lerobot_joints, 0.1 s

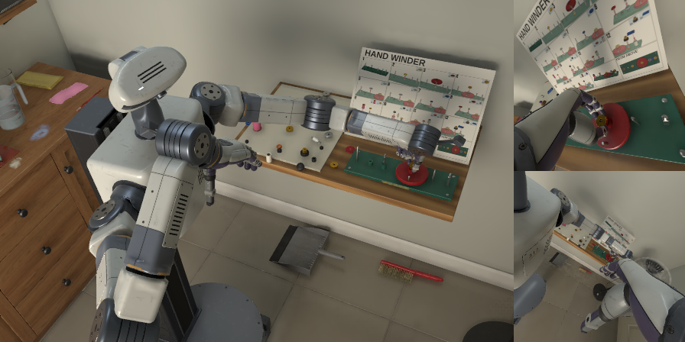R joints -67 130 126 118 -49 89 -172, 300 -119 458, -1 0 -100, 18 98 0, 96, tips 15 -12 123, 21 106 124, 4 106 125, -13 107 122, -28 104 102. L joints 64 35 -54 57 28 -113 115, 627 452 59, 0 0 -100, 34 -94 0, 17, tips 15 -31 124, 24 -63 125, 6 -62 125, -10 -40 59, -21 -40 54. Torso joints 694. Base. Camera 681 -744 1186, -32 64 -70, 93 36 -9
{"right_j1.pos": -66.6, "right_j2.pos": 129.8, "right_j3.pos": 126.2, "right_j4.pos": 118.0, "right_j5.pos": -48.5, "right_j6.pos": 88.7, "right_j7.pos": -172.2, "right_grip.pos": 100, "right_thumb_x.pos": 15.0, "right_thumb_y.pos": -12.0, "right_thumb_z.pos": 123.1, "right_index_x.pos": 21.1, "right_index_y.pos": 105.6, "right_index_z.pos": 124.2, "right_middle_x.pos": 4.0, "right_middle_y.pos": 106.3, "right_middle_z.pos": 125.3, "right_ring_x.pos": -12.5, "right_ring_y.pos": 106.7, "right_ring_z.pos": 121.6, "right_little_x.pos": -28.1, "right_little_y.pos": 104.4, "right_little_z.pos": 102.2, "left_j1.pos": 64.0, "left_j2.pos": 35.1, "left_j3.pos": -53.8, "left_j4.pos": 56.7, "left_j5.pos": 28.2, "left_j6.pos": -113.3, "left_j7.pos": 115.5, "left_grip.pos": 17, "left_thumb_x.pos": 15.0, "left_thumb_y.pos": -30.8, "left_thumb_z.pos": 124.3, "left_index_x.pos": 23.5, "left_index_y.pos": -62.7, "left_index_z.pos": 125.3, "left_middle_x.pos": 5.7, "left_middle_y.pos": -62.3, "left_middle_z.pos": 124.8, "left_ring_x.pos": -9.5, "left_ring_y.pos": -39.9, "left_ring_z.pos": 59.2, "left_little_x.pos": -21.0, "left_little_y.pos": -39.7, "left_little_z.pos": 53.8, "t1.pos": 694.0, "forward.pos": 0.0, "left.pos": 0.0, "turn_left.pos": 0.0}

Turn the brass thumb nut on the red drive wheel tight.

{"right_j1.pos": -66.5, "right_j2.pos": 129.9, "right_j3.pos": 126.2, "right_j4.pos": 118.1, "right_j5.pos": -48.5, "right_j6.pos": 88.6, "right_j7.pos": -172.1, "right_grip.pos": 100, "right_thumb_x.pos": 14.9, "right_thumb_y.pos": -12.0, "right_thumb_z.pos": 123.1, "right_index_x.pos": 21.1, "right_index_y.pos": 105.6, "right_index_z.pos": 124.3, "right_middle_x.pos": 3.9, "right_middle_y.pos": 106.3, "right_middle_z.pos": 125.3, "right_ring_x.pos": -12.6, "right_ring_y.pos": 106.7, "right_ring_z.pos": 121.6, "right_little_x.pos": -28.2, "right_little_y.pos": 104.3, "right_little_z.pos": 102.2, "left_j1.pos": 61.3, "left_j2.pos": 40.4, "left_j3.pos": -55.0, "left_j4.pos": 67.1, "left_j5.pos": 28.7, "left_j6.pos": -108.2, "left_j7.pos": 106.4, "left_grip.pos": 1, "left_thumb_x.pos": 19.0, "left_thumb_y.pos": -65.8, "left_thumb_z.pos": 108.3, "left_index_x.pos": 20.5, "left_index_y.pos": -44.7, "left_index_z.pos": 118.3, "left_middle_x.pos": 5.7, "left_middle_y.pos": -47.3, "left_middle_z.pos": 117.8, "left_ring_x.pos": -9.5, "left_ring_y.pos": -40.9, "left_ring_z.pos": 57.2, "left_little_x.pos": -21.0, "left_little_y.pos": -40.7, "left_little_z.pos": 51.8, "t1.pos": 694.1, "forward.pos": 0.0, "left.pos": 0.0, "turn_left.pos": 0.0}
